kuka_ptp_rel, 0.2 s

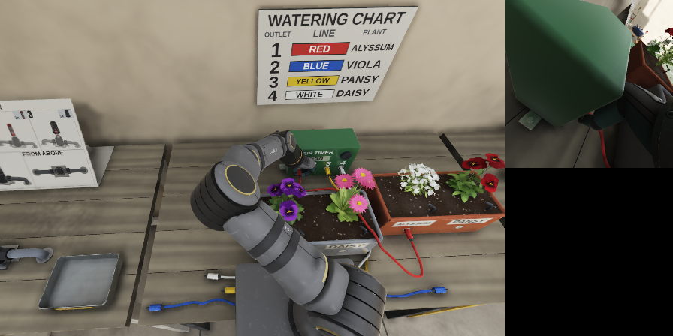R joints -60 61 -64 109 32 40 81, 482 -32 888, 14 10 -99, -1 -100 -10, 9, tips 11 28 104, 19 50 105, 7 49 105. Torso joints 595. Base. Head -3 53. Camera 11 155 1558, 60 -3 -80, -5 -100 0

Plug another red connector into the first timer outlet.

PTP_REL {A1 -0.24, A2 -0.23, A3 0.03, A4 0.76, A5 0.06, A6 -0.48, A7 -0.16}
GRIP(0.0)
SET_thumb({thumb_x -2.6, thumb_y -12.1, thumb_z 7.1})
SET_index({index_x 0.8, index_y 5.9, index_z 3.5})
SET_middle({middle_x 1.4, middle_y 5.4, middle_z 3.0})
